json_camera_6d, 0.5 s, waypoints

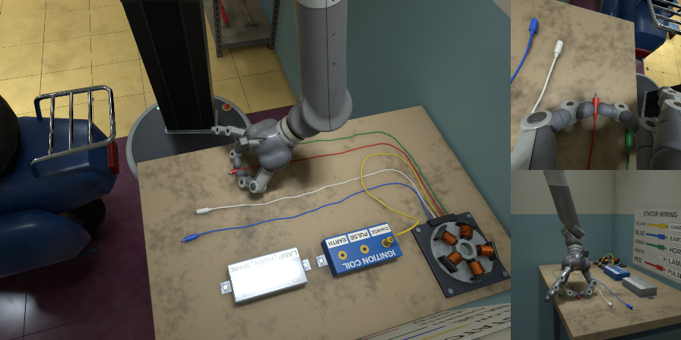R -44 1 754, -62 43 66, -31 -90 30, 4, tips 0 -15 157, 30 110 168, 0 13 160, -30 110 168. Camera 674, 4 -48 -88
{"arm": {"position": [-0.044, 0.001, 0.754], "rotation": [-0.723, 0.020, -0.691, -0.309, -0.903, 0.297], "gripper": 0.004, "thumb": [0.000, -0.015, 0.157], "index": [0.030, 0.110, 0.168], "middle": [0.000, 0.013, 0.160], "ring": [-0.030, 0.110, 0.168]}}

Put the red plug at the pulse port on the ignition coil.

{"arm": {"position": [-0.038, -0.007, 0.732], "rotation": [-0.735, 0.020, -0.677, -0.304, -0.903, 0.303], "gripper": 0.000, "thumb": [0.000, 0.003, 0.146], "index": [0.030, 0.099, 0.175], "middle": [0.000, -0.017, 0.139], "ring": [-0.030, 0.098, 0.176]}}
